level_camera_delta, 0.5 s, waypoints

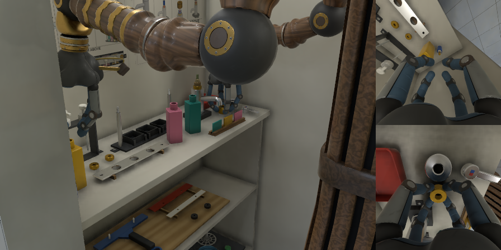R 144 482 1407, 0 100 1, 13 1 -99, 36, tips 0 -28 179, 28 0 179, 0 27 179, -28 0 178. L -273 312 785, -13 99 -2, 87 11 -49, 35, tips 0 27 179, 27 0 179, 0 -27 179, -27 0 179. Base. Camera 1354, 0 37 93, 100 1 0

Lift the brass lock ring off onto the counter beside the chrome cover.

R500502500500500500512t500493499i508500500m500508499r493500499 L484527491506500503499t500500500i500500500m500500500r499500500 B500500500
